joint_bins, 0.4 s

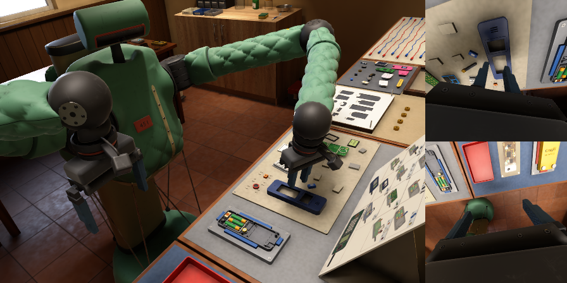R joints -1 117 21 123 -57 91 -142, 529 -438 260, 0 0 -100, 0 -100 0, 110. L joints 105 26 -99 102 -70 92 -134, 700 -12 64, -16 9 -98, -48 -88 0, 32. Torso joints 493. Camera 954 -671 659, -53 65 -54, 81 57 -11

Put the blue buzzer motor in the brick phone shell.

128 128 128 128 128 128 128 255 123 138 126 128 115 144 61 73 128
